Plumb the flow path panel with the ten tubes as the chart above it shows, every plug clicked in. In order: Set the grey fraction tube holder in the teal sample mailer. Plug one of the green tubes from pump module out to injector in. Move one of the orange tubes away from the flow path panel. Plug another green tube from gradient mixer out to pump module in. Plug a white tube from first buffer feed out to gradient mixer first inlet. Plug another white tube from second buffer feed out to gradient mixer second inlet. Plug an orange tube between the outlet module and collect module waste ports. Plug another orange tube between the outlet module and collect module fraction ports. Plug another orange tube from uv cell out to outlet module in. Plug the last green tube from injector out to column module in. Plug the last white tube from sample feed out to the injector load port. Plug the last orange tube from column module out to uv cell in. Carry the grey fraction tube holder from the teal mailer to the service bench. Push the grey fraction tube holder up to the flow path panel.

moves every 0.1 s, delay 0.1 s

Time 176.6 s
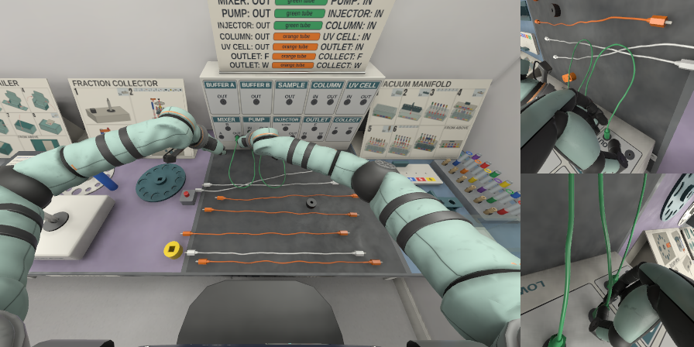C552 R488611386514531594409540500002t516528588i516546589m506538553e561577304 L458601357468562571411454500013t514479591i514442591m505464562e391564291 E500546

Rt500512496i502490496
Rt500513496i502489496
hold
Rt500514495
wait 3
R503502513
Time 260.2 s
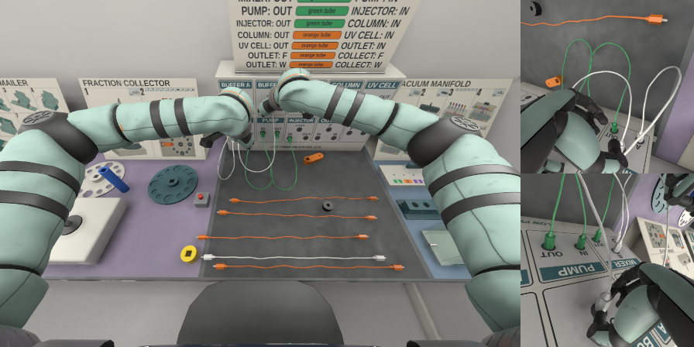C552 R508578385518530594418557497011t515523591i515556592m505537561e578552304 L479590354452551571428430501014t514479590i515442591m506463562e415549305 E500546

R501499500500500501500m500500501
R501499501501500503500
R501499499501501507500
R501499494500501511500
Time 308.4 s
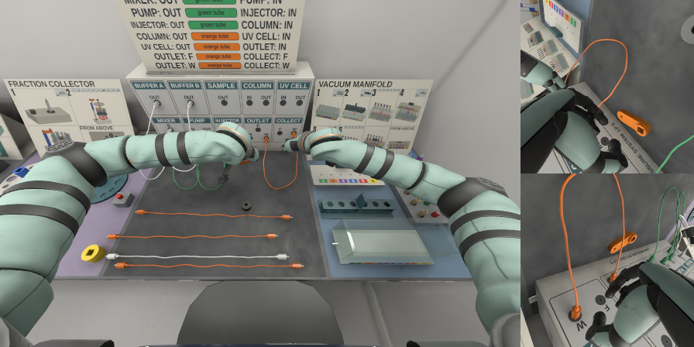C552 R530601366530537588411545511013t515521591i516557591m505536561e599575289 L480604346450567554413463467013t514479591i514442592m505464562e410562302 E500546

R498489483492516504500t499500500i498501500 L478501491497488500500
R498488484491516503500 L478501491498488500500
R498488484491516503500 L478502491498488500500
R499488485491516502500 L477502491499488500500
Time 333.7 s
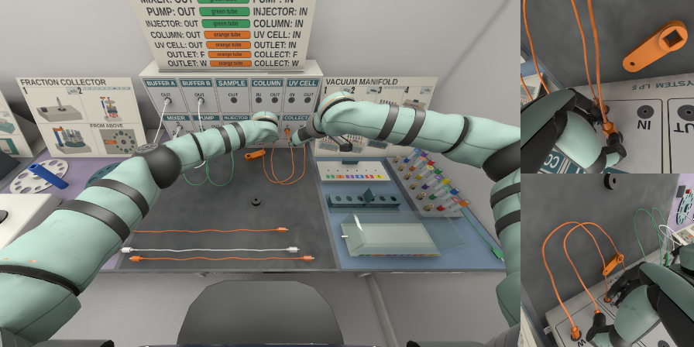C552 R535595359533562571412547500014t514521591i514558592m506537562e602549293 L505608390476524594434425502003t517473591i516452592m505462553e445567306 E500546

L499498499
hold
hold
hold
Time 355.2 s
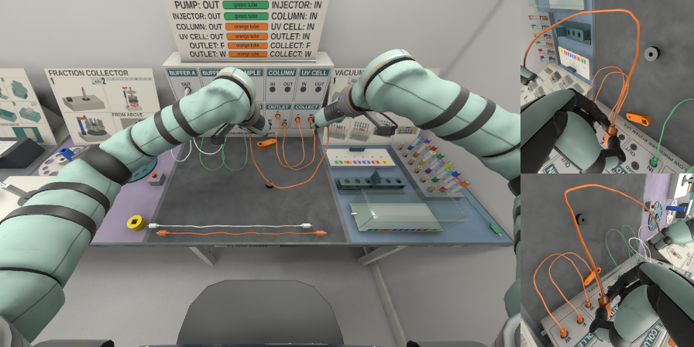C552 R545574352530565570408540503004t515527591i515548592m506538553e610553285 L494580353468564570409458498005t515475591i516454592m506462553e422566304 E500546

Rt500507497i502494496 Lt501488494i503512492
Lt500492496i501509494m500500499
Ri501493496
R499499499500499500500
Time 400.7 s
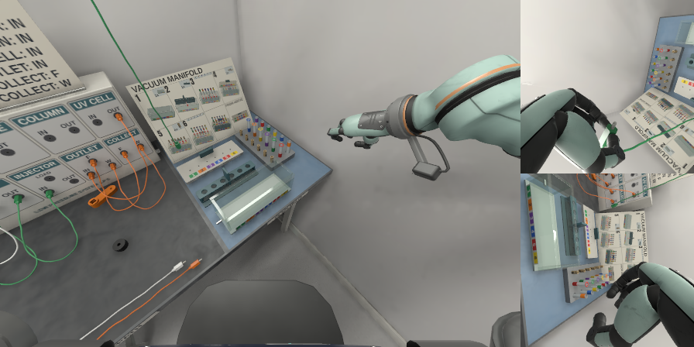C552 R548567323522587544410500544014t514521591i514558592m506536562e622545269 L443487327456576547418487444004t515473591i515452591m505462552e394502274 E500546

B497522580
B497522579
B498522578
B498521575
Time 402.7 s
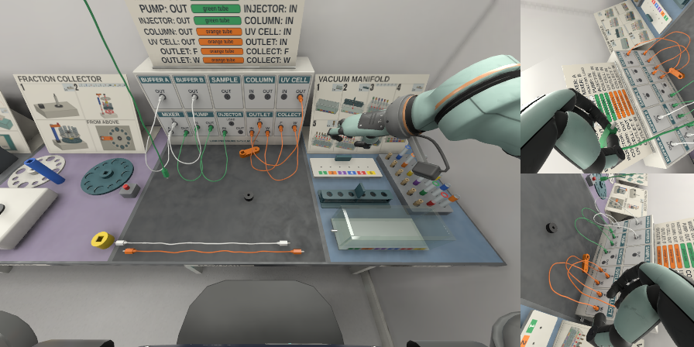C552 R548567323522587544410500544014t514521591i514558592m506536562e625545266 L443487327456576547418488444004t515473591i515452591m505462552e397502278 E500546

hold
hold
hold
hold
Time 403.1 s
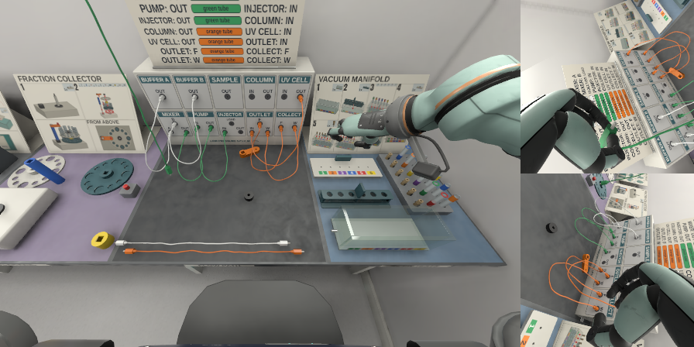C552 R548567323522587544410500544014t514521591i514558592m506536562e624545266 L444487327456576547418488444004t515473591i515452591m505462552e397502278 E500546

hold
hold
hold
hold
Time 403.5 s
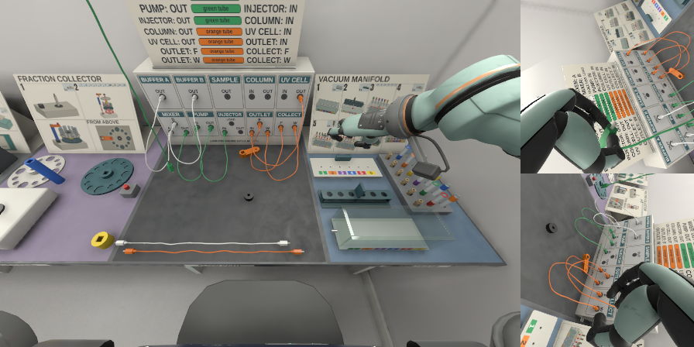C552 R548567323522587544410500544014t514521591i514558592m506536562e625545266 L443487327456576547418488444004t515473591i515452591m505462552e397502278 E500546

hold
hold
hold
hold
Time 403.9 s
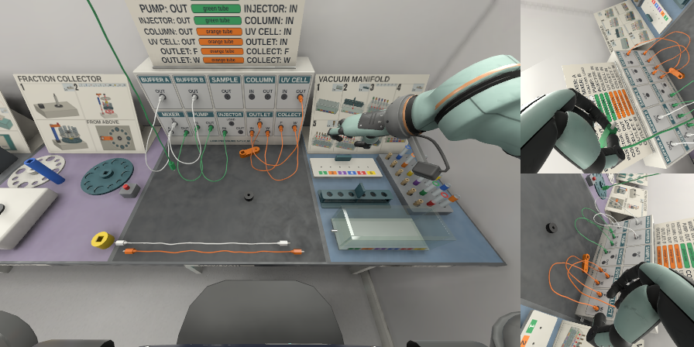C552 R548567323522587544410500544014t514521591i514558592m506536562e625545266 L443487327456576547418488444004t515473591i515452591m505462552e397502278 E500546

hold
hold
L497501497500498500500
R501499499 L493505495499495499500
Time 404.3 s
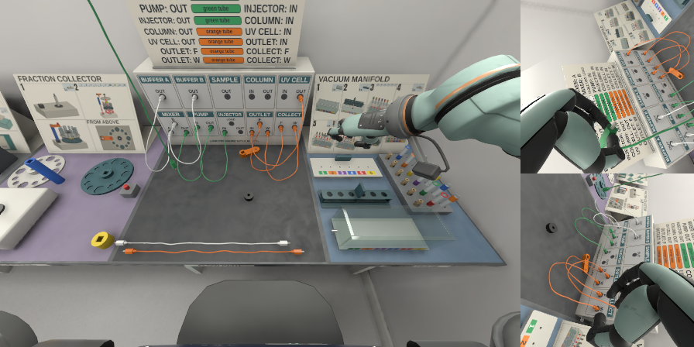C552 R548567323522587544410500544014t514521591i514558592m506536562e624545266 L443487327455576547419488443004t515473591i515452591m505462552e396502277 E500546

R502499499500499499500 L486509493499491498500
R502498500 L481514490498487497500
R501498500501499499500 L477517488498485497500t501490495i502508495
R502499500501499499500 L474519488497483497500t501489495i502509495
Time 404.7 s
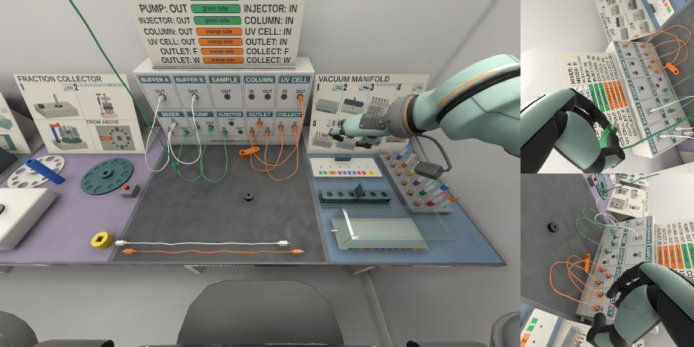C552 R549567324522587545410501544014t514521591i514558592m506536562e625545265 L437493324452579538428489432004t515473591i515452591m505462552e390504271 E500546

R504499500501498499500 L474520488497482496500t501487494i502511494
R505499500501498498500 L475520487497482496500t501486493i502512493
R506499501501498498500 L476521487497482497500t501485492i501514491
R507500501501498498500 L478523488497482497500
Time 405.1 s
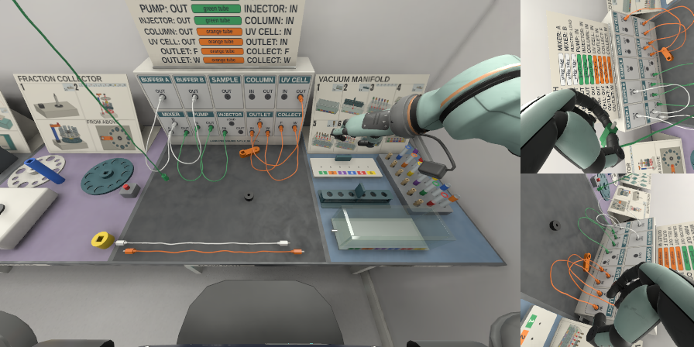C552 R552567325523585547409503541014t514521591i514558592m506536562e626545263 L424504318447583519451489413003t515472591i516452592m505462552e382506263 E500546

R507500501501497498500 L485528489497483496500t502485492i503514491
R508499501501497497500 L493533489497484496500
R509500502501497497500 L504536492498488497500
R509500502502496497500 L514536495499492497500
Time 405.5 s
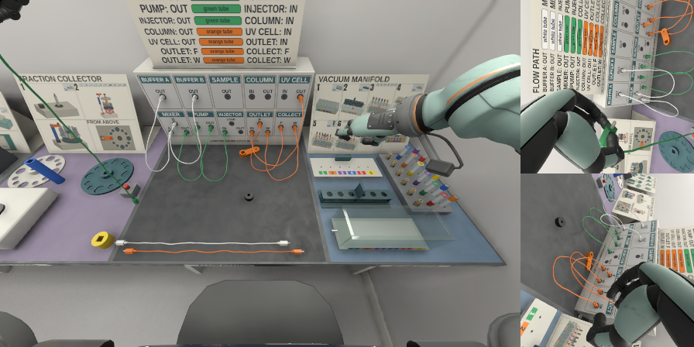C552 R555568326524584549407506536014t514521591i514558592m506536562e627544260 L421519313449586504472488405003t515472590i515452592m505462552e378509258 E500546

R510499502502496497500 L522534497499495497500
R510500502501496497500 L527533498499497498500
R510500502501496496500 L529533499499498498500
R510500502502497496500 L529533499
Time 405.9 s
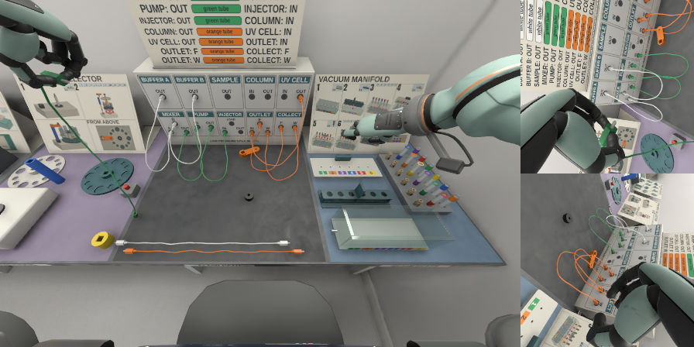C552 R559568327525582552405509531014t514521591i514558592m506536562e628544257 L430533313451587500477487403003t515472590i515452592m505462552e380510263 E500546

R510499502502497497500 L528533498500499498500
R510500502501496497500 L528532498500498497500
R510500502501496497500 L528532498
R509499502502496497500 L528532499500499498500e518506529
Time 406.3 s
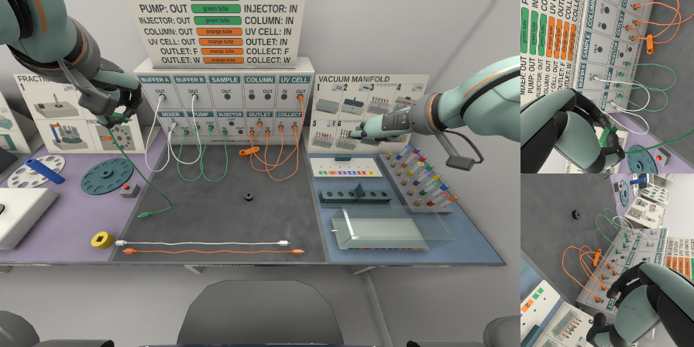C552 R563569329526579555404513526014t514521591i514558592m506536562e629543254 L443548312454589498479487403003t515472590i515452592m505462552e387510274 E500546

R509499502502496497500 L528533499499499497500e520509530
R509500502501496497500 L528533499499498497500e523509530
R509500502502496497500 L527533498500498498500
R510500502502497496500 L528532498500499498500
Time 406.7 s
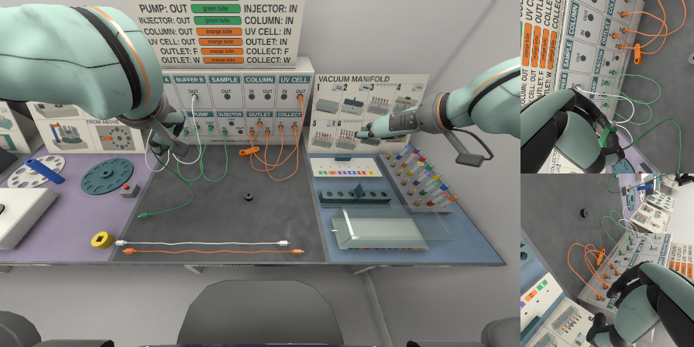C552 R568569330526577559404517520014t514521591i514558592m506536562e630542251 L456563312456590496481487403003t515472590i515452592m505462552e397513287 E500546

R510499501501497496500 L528532498500499498500
R509499501501496497500 L527532499500498497500
R509499502502496497500 L527533499
R509500502502496497500 L527533499500499498500e532523523
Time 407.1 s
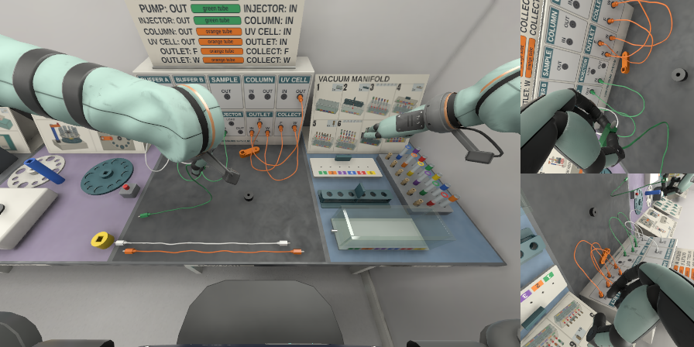C552 R572569331526574562404521515014t514521591i514558592m506536562e630541249 L468579312459591495484487402003t515472590i515452592m505462552e411518298 E500546

R509500502502496497500 L527533499500499497500
R509499502501496497500 L527532499500498497500
R508499501501497496500 L527532498500498498500
R508499501502497496500 L527533498500499498500
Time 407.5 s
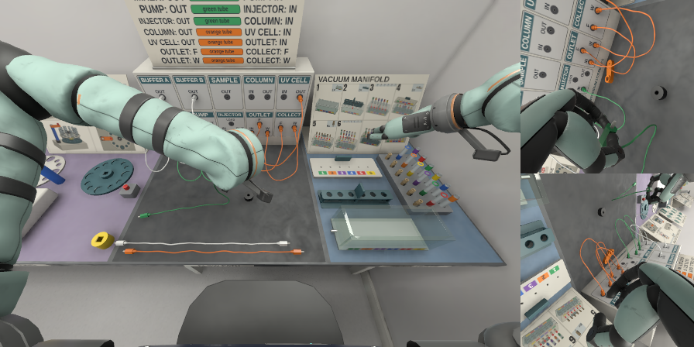C552 R576570333526572565404526510014t514521591i514558592m506536562e630541247 L481594312461592493486487402003t515472590i515452592m505462552e426528305 E500546

R508499502502496497500 L527533499500499497500
R507499501501497497500 L527533499500498497500e526532508
R507500501501497497500 L527532499e527534505
R506500501501497498500 L527532500500499498500
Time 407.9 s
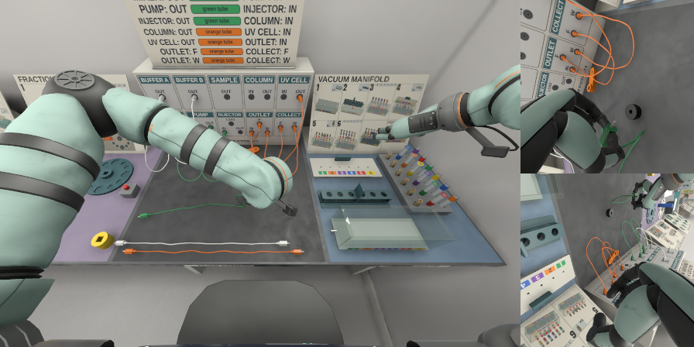C552 R580570334526569568405530506014t514521591i514558592m506536562e630541246 L493609311464593492488487402003t515472590i515452592m505462552e440541309 E500546

R505498500501498498500 L527532500500499497500
R504499500501498498500 L526533499500499497500
R503499500 L525530499501499498500
R502499500501499499500 L523526500501499498500
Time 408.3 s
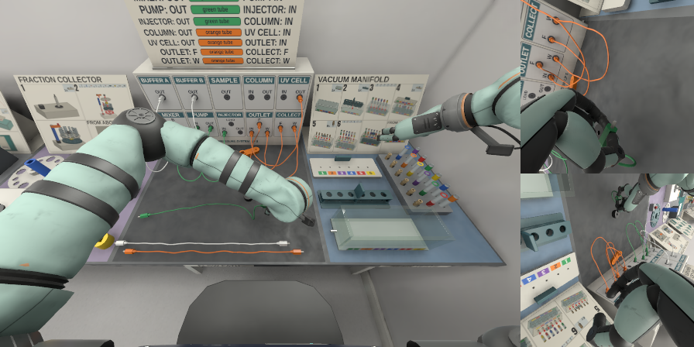C552 R583571335525567570406533502014t514521591i514558592m506536562e631541245 L506625311466594491490486401003t516472590i515452591m505462552e451554308 E500546

R502498500 L518521500
R501498499500499499500 L513515499
R500498499500499499500 L509510500500500499500
R500498499 L507507500t500487494i503513492
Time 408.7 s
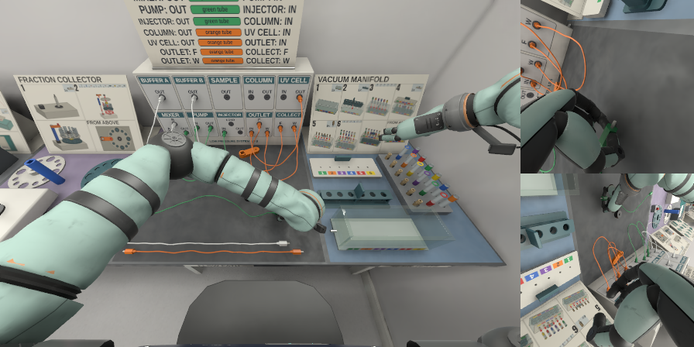C552 R584571335525567570406534501014t514521591i514558592m506536562e630541245 L514634311467594491490487401003t516472590i515452592m505462552e458561305 E500546

L504503499t499492496i502509494
Lt499494498i501507496
R499499499 Lt500493497i502508495
Li501507496
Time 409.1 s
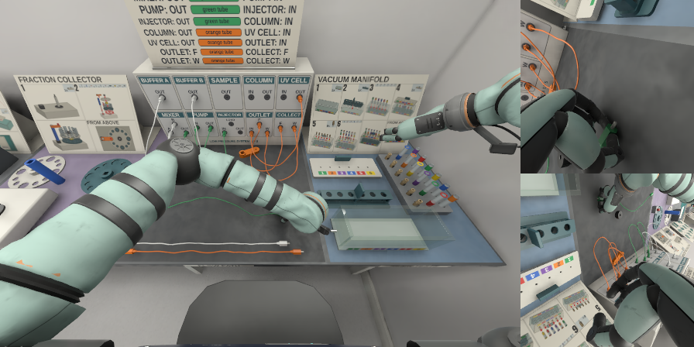C552 R584571336525567570406534501014t514521591i514558592m506536562e631541245 L516636311468594490490487401004t514473591i515452591m505462552e459562305 E500546

Lt500494498i501506497
Lt500498499i500502499
Lt500501500i500499500
Lt500501500
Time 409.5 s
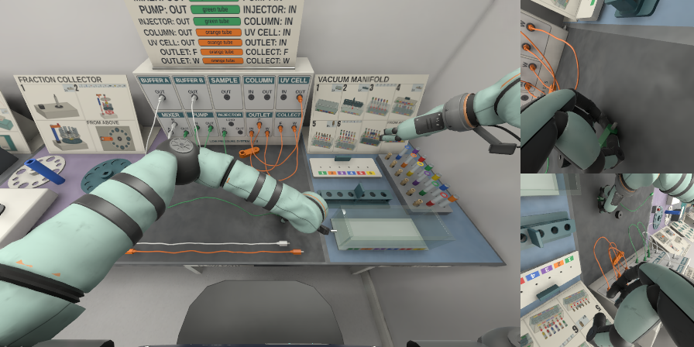C552 R584571336525567570406534501014t514521591i514558592m506536562e631541245 L516636311468594490490487401005t514474591i515452591m505462552e459562305 E500546

Lt500502500i500498500
Lt500502500i500498500
R499498499 Lt500505500i499493500m500501502
Lt500505500i499491500m500501505
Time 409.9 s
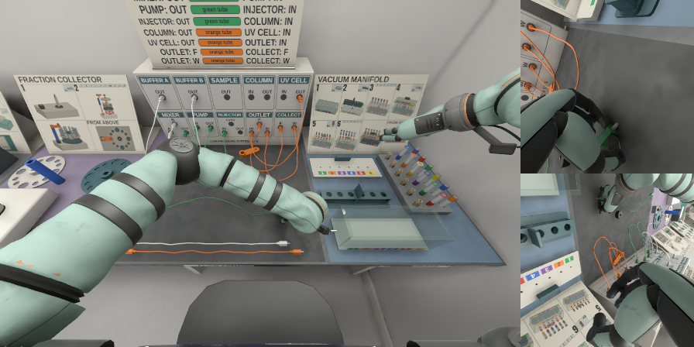C552 R584571336525567570406534501014t514521591i514558592m506536562e631541245 L516635311468594491490487401008t514476591i515449591m505462552e459562305 E500546

Lt500502500i499491500m500502506
Lt500500499i499493500m500501506
Lm500500505
hold
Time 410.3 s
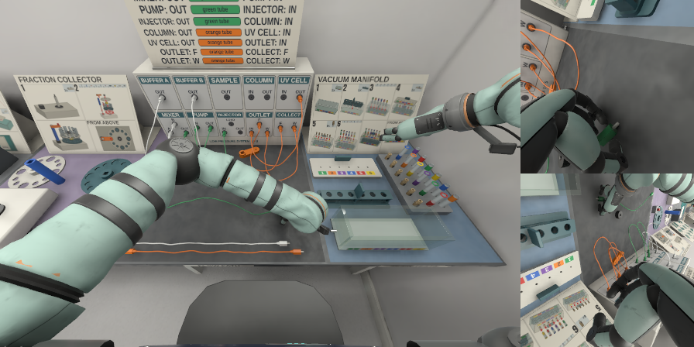C552 R584571336525567570406534501014t514521591i514558592m506536562e631541245 L516635311468594491490487401015t514479591i514439591m505464560e459562305 E500546

Lm500500502
Li500500501
Li500501501m500500501
L499498499
L499495499i500502500
L499486499i500502500
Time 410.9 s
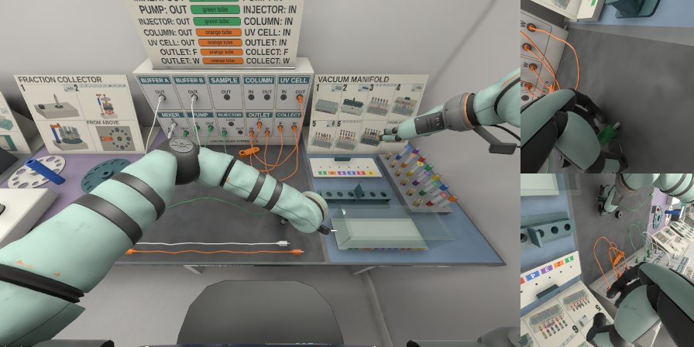C552 R584571336525567570406534501014t514521591i514558592m506536562e631541245 L516635311468594491490487401015t514479590i514440592m505463562e459562305 E500546

L497476499i500502500
L487469499500500502500e490479506
L476465499501500504500
L465468499501501506500
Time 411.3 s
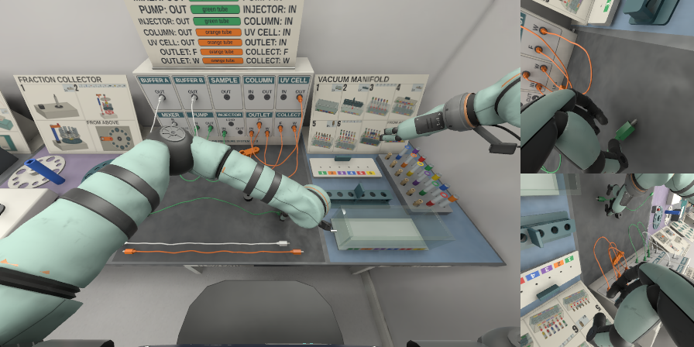C552 R584571336525567570406534501014t514521591i514558592m506536562e630541245 L512624311466594491490487401014t514479590i514442592m505463562e454551307 E500546

L457473500500501508500
L455475499500501509500
L455475499501501509500e473474500
L455476499501500509500e472475498
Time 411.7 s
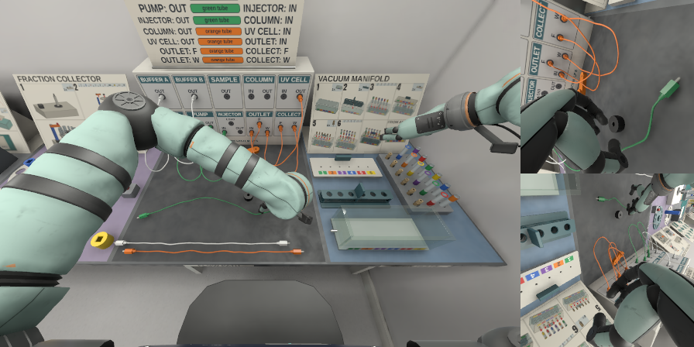C552 R584570336525567570406534501014t514521591i514558592m506536562e631541245 L491611311455589494490488401014t514479590i514442592m505463562e442538308 E500546

L455476500500500509500e470475496
L454476500500501509500e470476493
L454476499500501509500e469476491
L454475499501501509500e467478489
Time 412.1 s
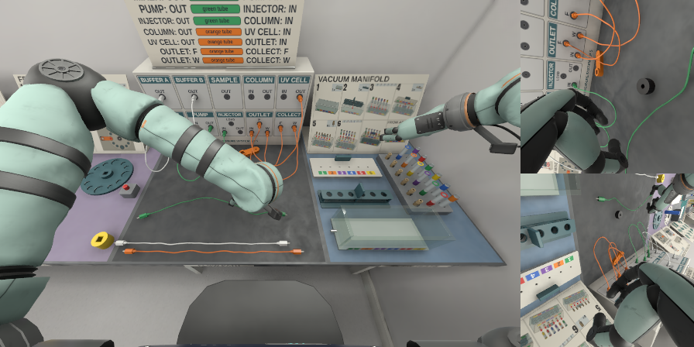C552 R584571336525567570406534501014t514521591i514558592m506536562e631541245 L472601312444583495490487401014t514479590i514442592m505463562e428528306 E500546

L454476499501500509500e465483487
L454475500501501509500e465481483
L455478499500501509500e466483481
L459478499500500508500e467486480
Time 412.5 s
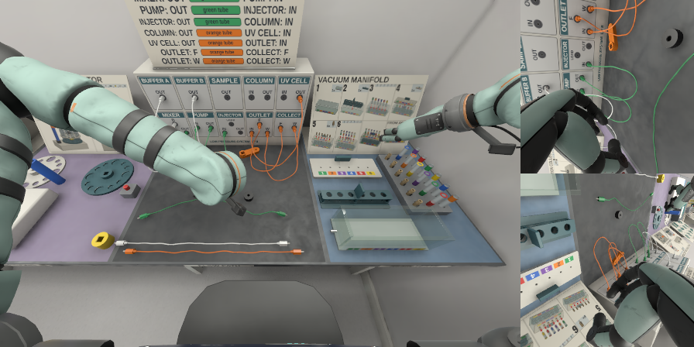C552 R584570335525567570406534501014t514521591i514558592m506536562e631541245 L452590312435576497490487401014t514479590i514442592m505463562e412519298 E500546

L465480499500500507500e471492482
L475486499501500505500
L484492499501500503500
L492496499500500502500
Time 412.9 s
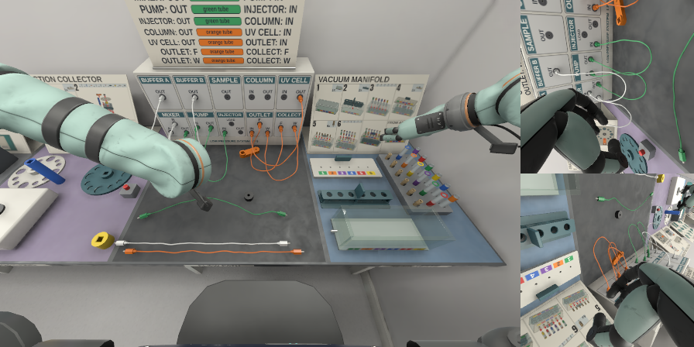C552 R584571336525567570406534501014t514521591i514558592m506536562e631541245 L441585312430571498490488401014t514479590i514442592m505463562e402517292 E500546

hold
hold
hold
R497500497501502500500 L499500499
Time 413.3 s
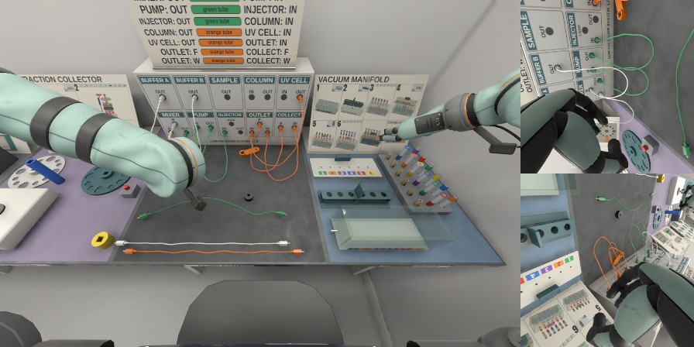C552 R584571336525567570406534501014t514521591i514558592m506536562e631541245 L440584312429570498490487401014t514479590i514442592m505463562e401517292 E500546

R495502496501504500500 L498501499
R491506496500508500500 L497502499500499500500
R488510495500512501500 L497503499500498500500
R486512494499515501500 L496505500500498500500
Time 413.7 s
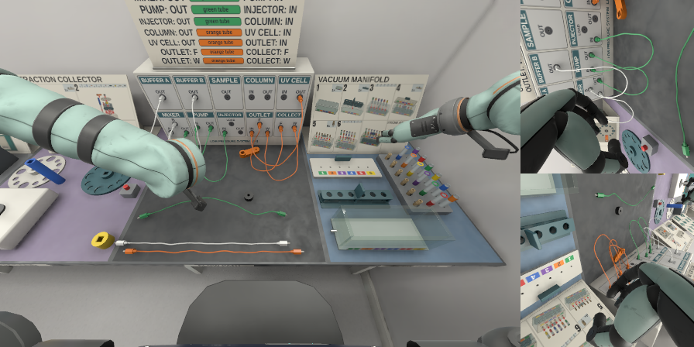C552 R581574334533566567407533513014t514521591i514558592m506536562e631542246 L439586313429570497492487401014t514479590i514442592m505463562e402517292 E500546

R485513494497517501500 L496507500500497500500
R484514494496517501500 L495509499500496500500
R484514494496517500500 L494510499500496500500
R485514494495518500500 L494512500500496500500
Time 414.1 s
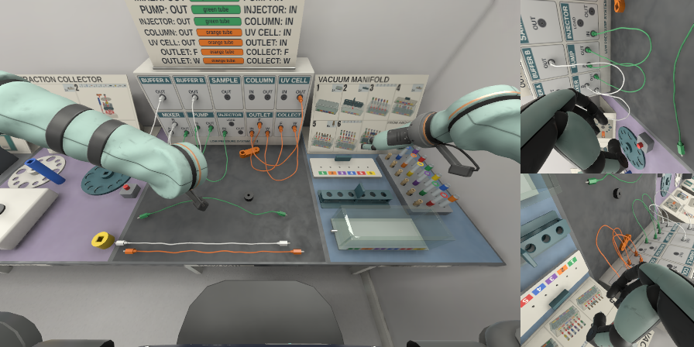C552 R576580332546569555411534532014t514521591i514558592m506536562e629547255 L438589313429570493496487401014t514479590i514442592m505463562e402519293 E500546

R485514494494518500500 L493513500500496500500
R484514494494517499500 L492514500500495500500
R484514494494517498500 L492515500500494500500
R484514494495517498500 L492516500500494500500
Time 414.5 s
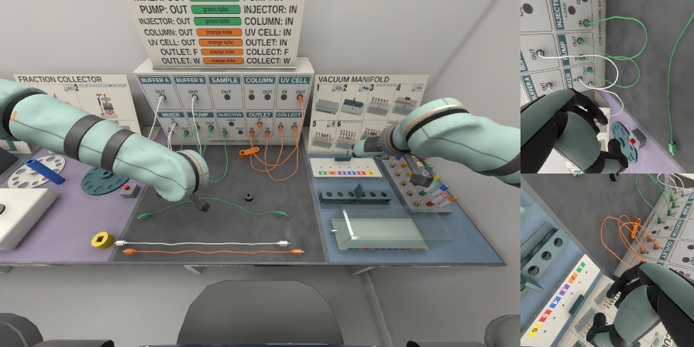C552 R570587329559573535423538551014t514521591i514558592m506536562e623553268 L435596313430570488504487401014t514479590i514442592m505463562e403523295 E500546

R484515494496517498500 L492516499500495500500e496515503
R484516493498518497500 L492516499501495500500
R484516493500518497500 L492516500501495500500
R484515493502517497500 L492515500500495500500
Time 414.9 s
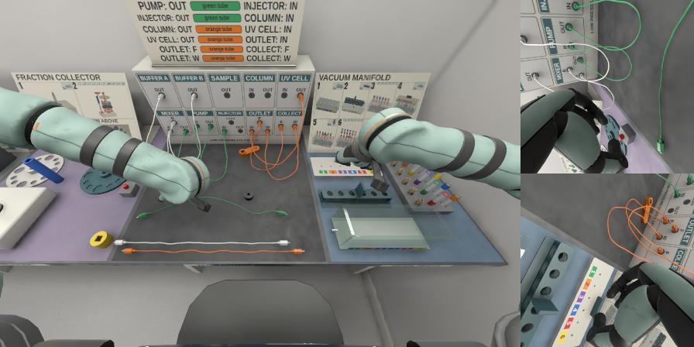C552 R564594326569571514441544568014t514521591i514558592m506536562e615554280 L432602312431570482512487402014t514479590i514442592m505463562e402528296 E500546

R483516493503517497500 L492516500500495500500
R483516493504517498500 L492516499500495500500
R484516493506517498500 L492515500500495499500
R485516493508517498500 L493515500500495499500
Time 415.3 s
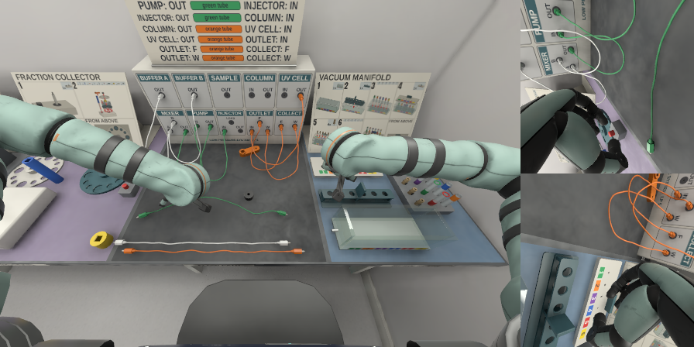C552 R556602322574567498465541584014t514521591i514558592m506536562e604554291 L428611313433570476521487403014t514479590i514442592m505463562e401533297 E500546

R484516492508517498500e472498519 L493514500500496500500
R484516492509516499500 L494513499500496500500
R484516492509515500500 L495512499500496500500
R485517492509516500500e466487518 L495511499501497500500
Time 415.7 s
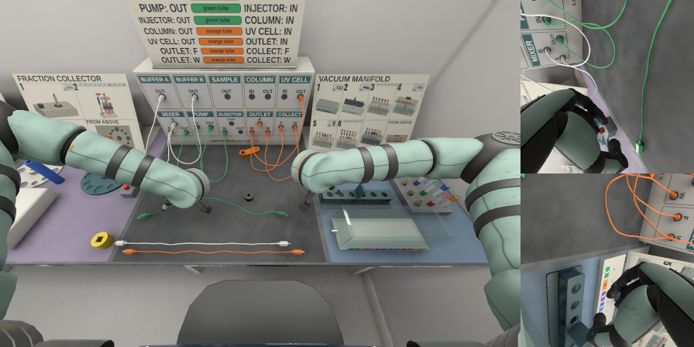C552 R550610320575566489486532594014t514521591i514558592m506536562e591553299 L426618313434570472527487405014t514479590i514442592m505463562e402539298 E500546

R485516493509516500500e464487516 L495509500501498500500
R485515493508516501500e463490513 L496507500500498500500e496510499
R485516492507516501500e463491511 L497506499500498500500
R486515493506516501500 L497505499500498500500
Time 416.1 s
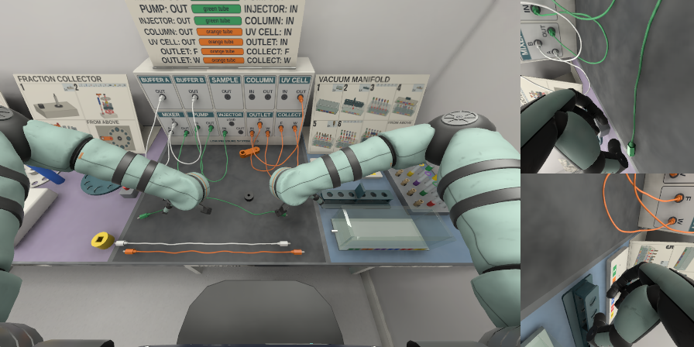C552 R544618317571567480509519598014t514521591i514558592m506536562e574547306 L424622313435570469530487406014t514479590i514442592m505463562e401542298 E500546

R488512494505514502500 L498503499500498500500
R492509494503510502500 L499502499
R495506496501506501500
Re493501500 L501499499
